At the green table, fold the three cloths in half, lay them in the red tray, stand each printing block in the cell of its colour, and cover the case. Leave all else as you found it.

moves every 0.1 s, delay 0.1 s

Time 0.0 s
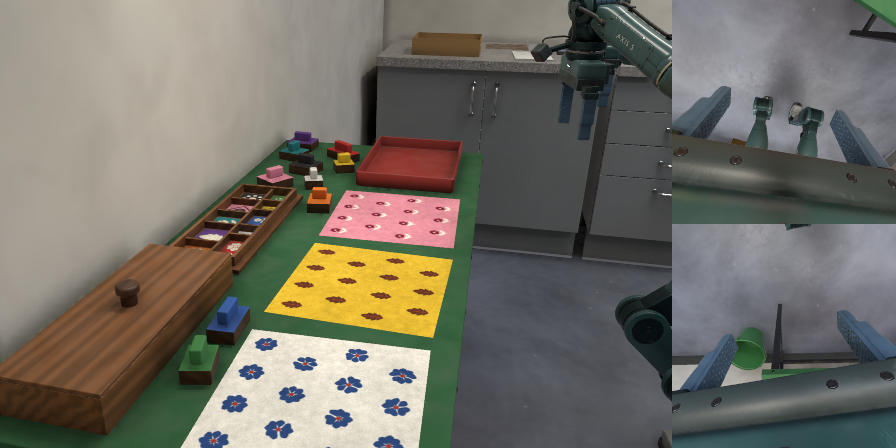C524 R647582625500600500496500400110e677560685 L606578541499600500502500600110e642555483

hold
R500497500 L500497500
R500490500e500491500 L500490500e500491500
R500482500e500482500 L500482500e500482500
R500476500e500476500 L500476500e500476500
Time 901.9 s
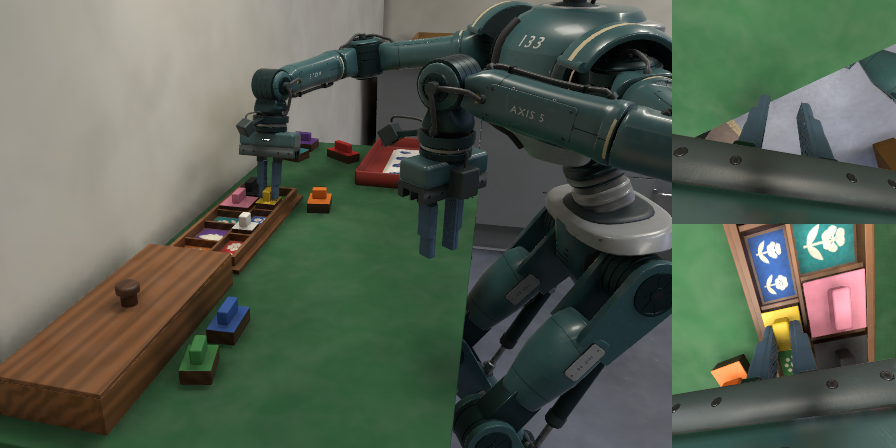C524 R462614548495598483403500525015e512557616 L531592440500600500580500560031e591547397

hold
hold
R500500500500500500516
hold
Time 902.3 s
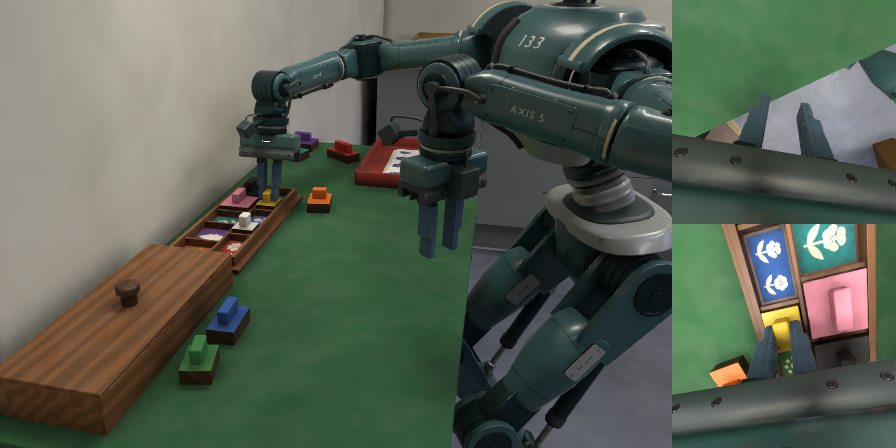C524 R462615548495598483403500525015e512557616 L531592440500600500580500560031e591547397

hold
hold
hold
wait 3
R500491500500500500504
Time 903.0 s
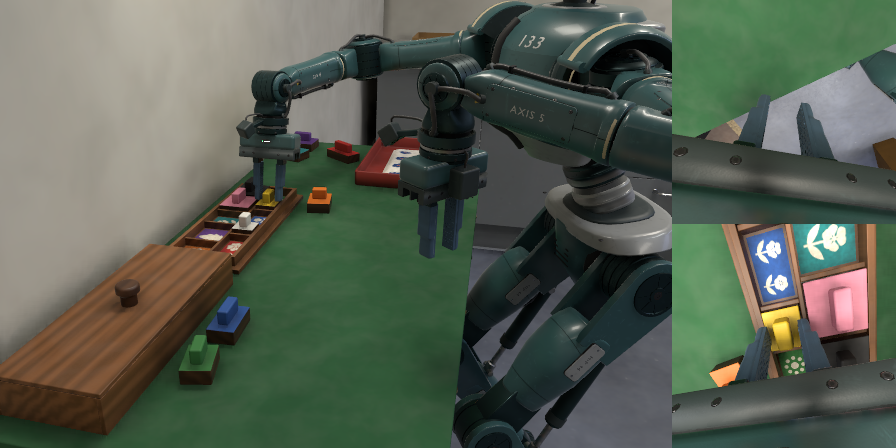C524 R462615548495598483403500525031e512557616 L531592440500600500580500560031e591547397

R500481501500499500500
R502475507499497500500
R506476514499494499497
R510483524498491499500
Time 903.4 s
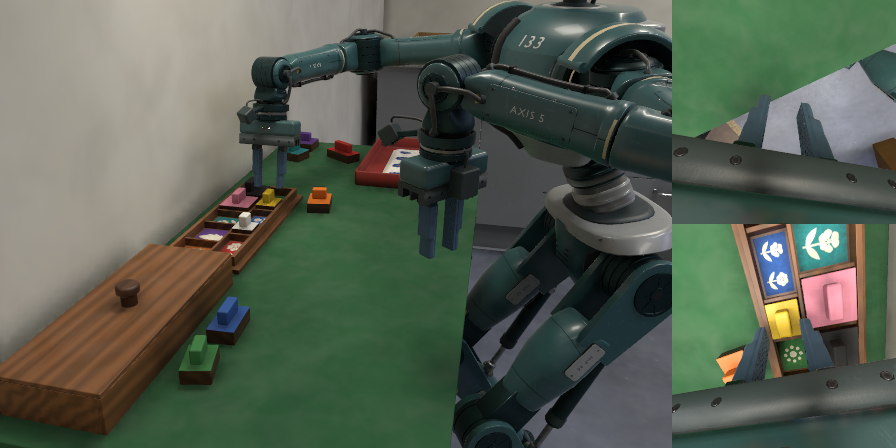C524 R463608550496598482402500522034e512554617 L531592440500600500580500560031e591547397

R514490533497488499500
R517495541496487499500
R518496544496486499500
R519498547496486499500
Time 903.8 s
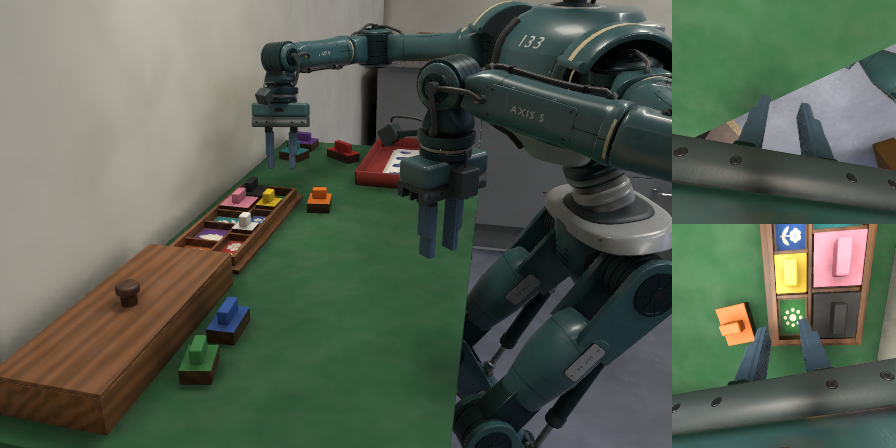C524 R468603562500598478400502508032e519553630 L531592440500600500580500560031e591547397

R519498547496487499500
R519499546497487499500
R518499543497488499500
R517500540497488498500
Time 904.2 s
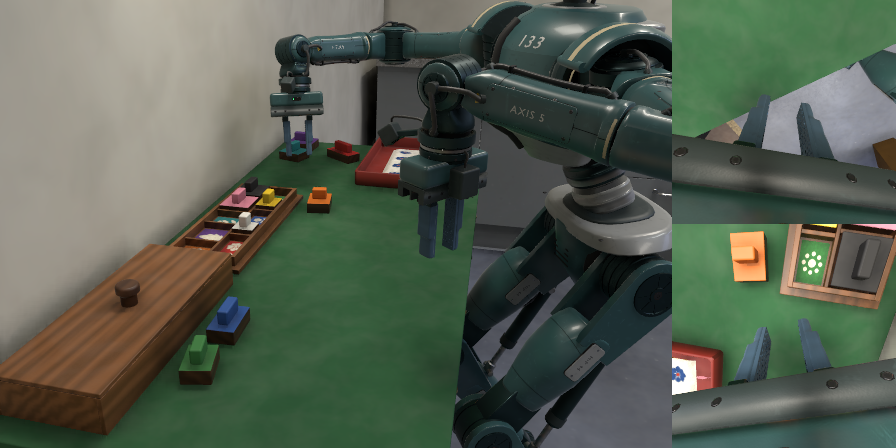C524 R476603582505596473401502488032e531553645 L531592441500600500580500560031e591547397

R517500540497488499500
R517500540497489499500
R517500542497489499500
R517501544497489499500
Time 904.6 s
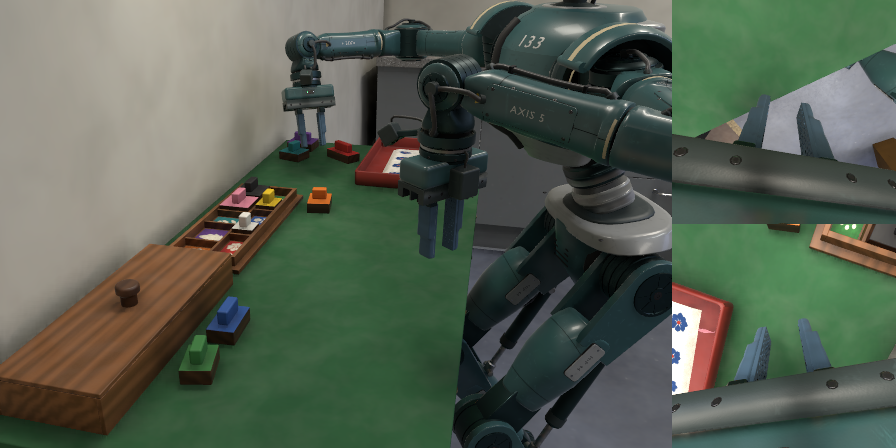C524 R484602601512594469405502469032e542553653 L531592440500600500580500560031e591547397

R519503547497488499500
R520503548497488499500
R520504547497487499500
R519505545497488499500
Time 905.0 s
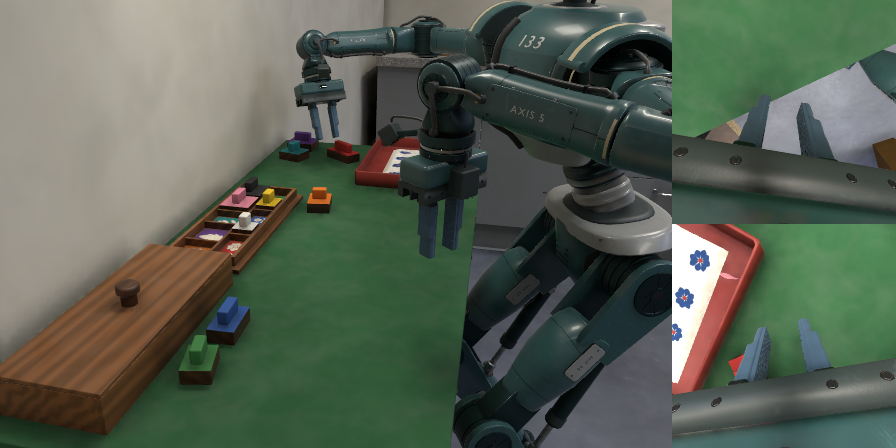C524 R491603618518593468411502455032e553551659 L531592440500600500580500560031e591547397

R517505541497489499500
R514506535498491499500
R512508529498492499500
R510511523499494499500
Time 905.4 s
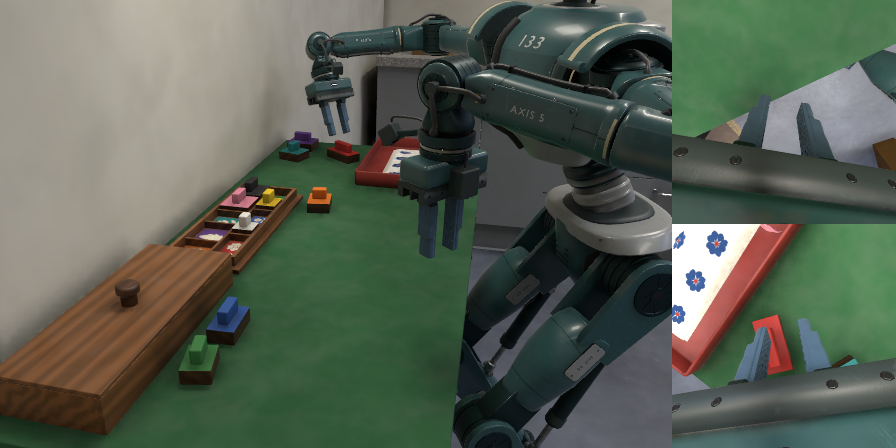C524 R498605635524591467419500442032e559550662 L531592440500600500580500560031e591547397

R508512518500496500500
R504508510500498500500
hold
hold
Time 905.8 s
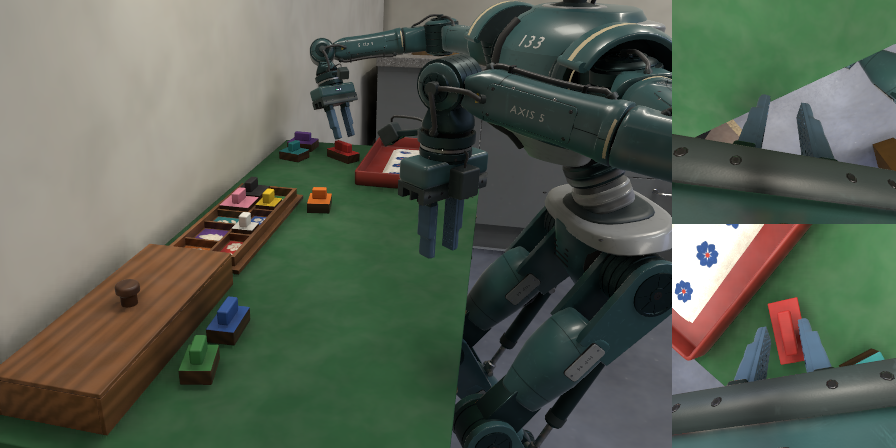C524 R502609643527590467423500436032e561550662 L531592440500600500580500560031e591547397

hold
hold
R499505500
R499510500
R500513500
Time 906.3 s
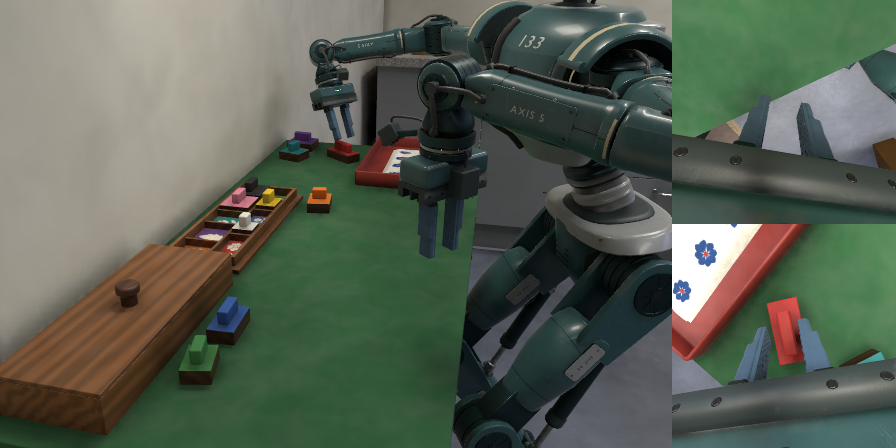C524 R501611643527591467423500437032e561550662 L531592440500600500580500560031e591547397

R500513499
R500513499
R500511500
R500507500
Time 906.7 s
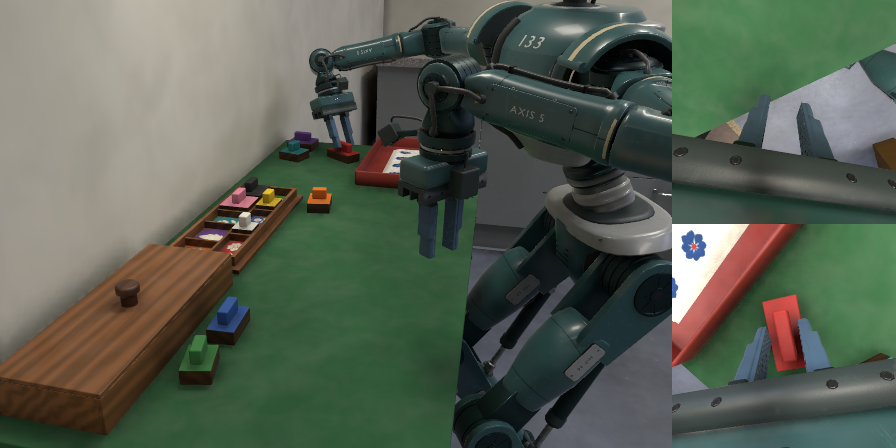C524 R501615643527590467423500436032e560552662 L531592440500600500580500560031e591547397

hold
hold
R500500500500500500468
hold
hold
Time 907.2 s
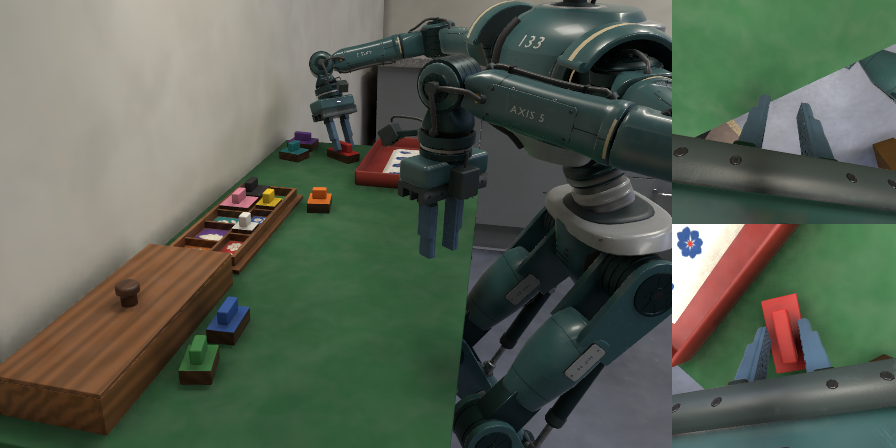C524 R501617643527591467423500436028e560552662 L531592440500600500580500560031e591547397

hold
hold
hold
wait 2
R500491500
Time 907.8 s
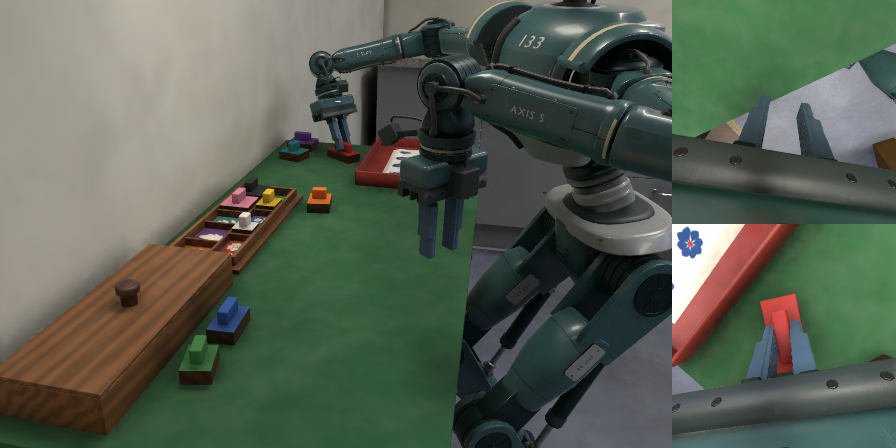C524 R501617643527591467423500436015e560552662 L531592440500600500580500560031e591547397

R500482499
R500475497500501500500
R499473495500502500500
R496473489500505500500
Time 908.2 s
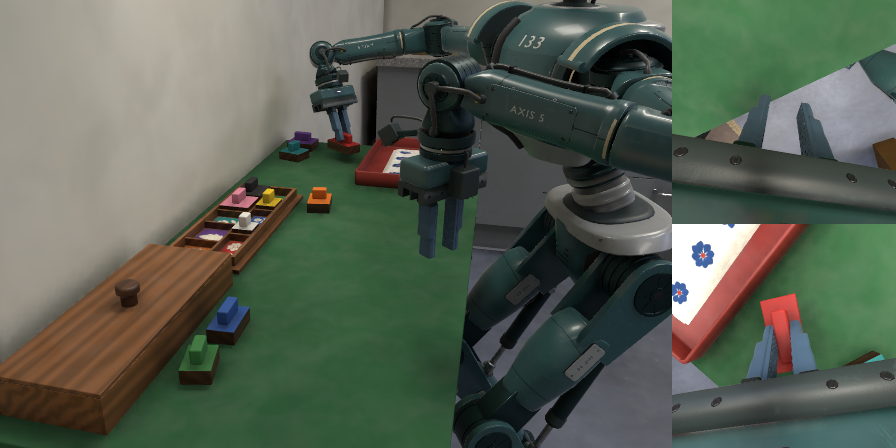C524 R501609642527591467422500437015e561551662 L531592440500600500580500560031e591547397

R493476482499508500500
R490481472499512500500
R487488463500514499500e493497498
R484494457500512500500
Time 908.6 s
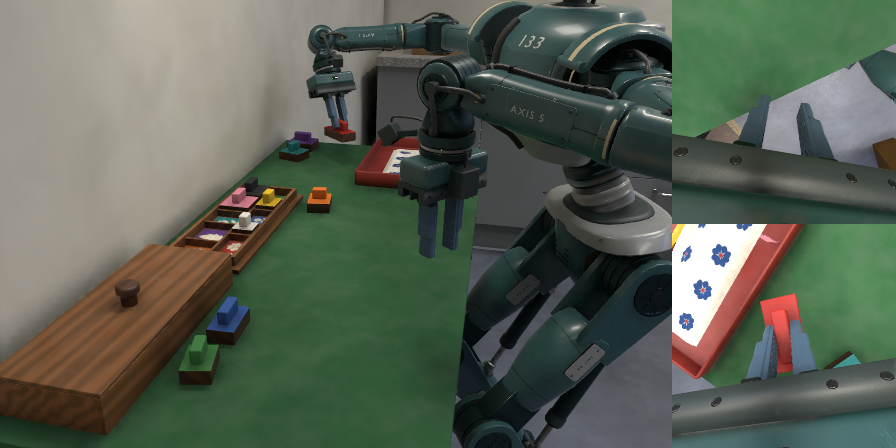C524 R499601635523590464416500446015e561550662 L531592440500600500580500560031e591547397

R484498455500509500500
R484500453499508500500
R483500452499508500500
R482500451499508500500e476501490
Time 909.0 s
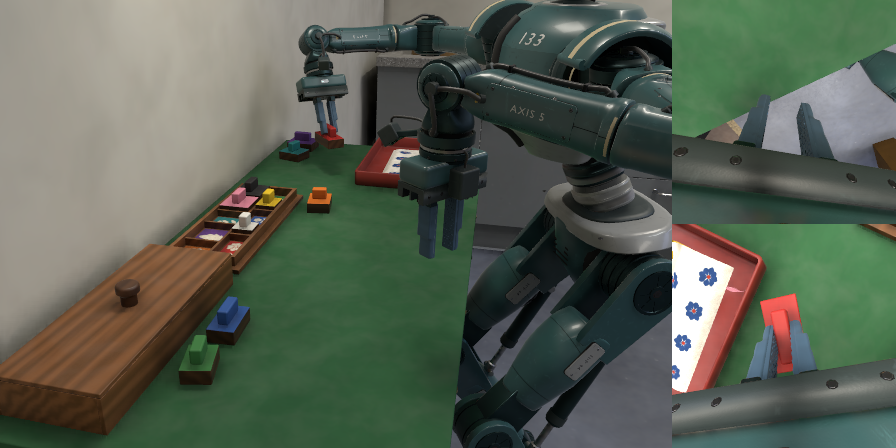C524 R492600617518591461409500459015e554550660 L531592440500600500580500560031e591547397

R482499451500508500500e474502487
R483498453500508501500e474502486
R484500454500507500500
R484500456500507500500
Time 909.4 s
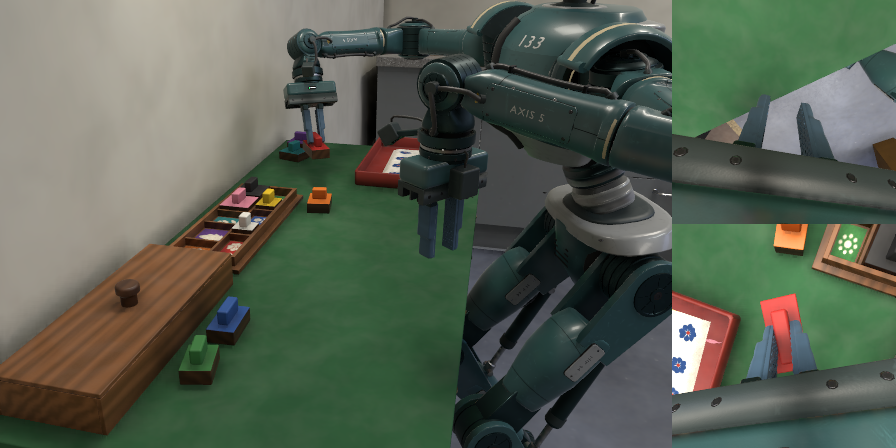C524 R484600594512590459404500471015e544552654 L531592440500600500580500560031e591547397

R484500457500507501500
R485500459499506501500
R485499458499506500500
R484499458500507500500
